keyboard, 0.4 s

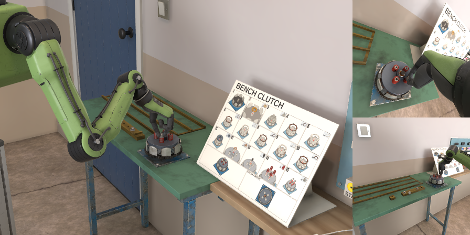R -44 746 1594, 0 100 0, 100 0 6, 0, tips 12 35 124, 17 55 125, 7 45 70, -10 42 62. Base. Camera 844, 0 40 92, 100 -1 0

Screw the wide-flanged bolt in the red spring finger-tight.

> z7 thumb -9 -12 4 index 4 12 3
